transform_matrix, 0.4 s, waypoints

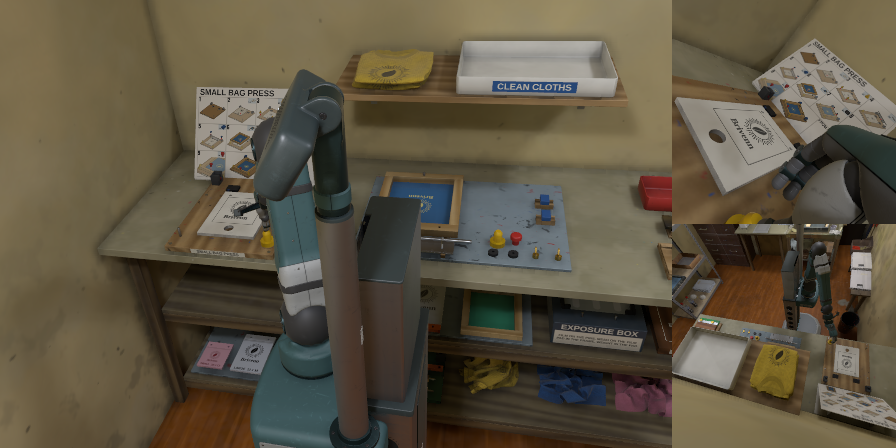R 313 -430 93, 14 -16 -98, 42 -89 20, 30, tips 15 24 124, 21 69 126, 4 70 126. Base. Camera -250 822 1004, 23 -79 -57, -97 -23 -7
matrix: 0.899 0.415 0.136 0.313 0.434 -0.887 -0.161 -0.430 0.054 0.203 -0.978 0.093; gripper: 0.030; thumb: 0.015 0.024 0.124; index: 0.021 0.069 0.126; middle: 0.004 0.070 0.126
base: 0.000 0.000 0.000

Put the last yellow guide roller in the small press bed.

matrix: 0.928 0.350 0.129 0.274 0.373 -0.867 -0.329 -0.492 -0.003 0.353 -0.935 0.129; index: 0.021 0.070 0.126
